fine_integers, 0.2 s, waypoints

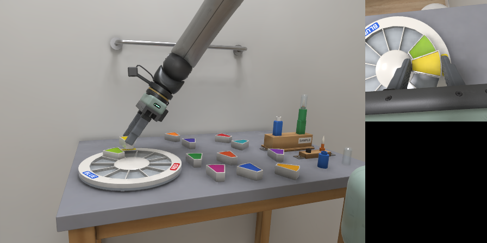R 576 390 844, 0 57 -82, 100 0 0, 50. Camera -70 452 1009, 94 -30 -19, -30 -95 2
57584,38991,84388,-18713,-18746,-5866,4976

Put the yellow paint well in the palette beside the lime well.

57584,38990,84088,-18708,-18748,-5866,3982
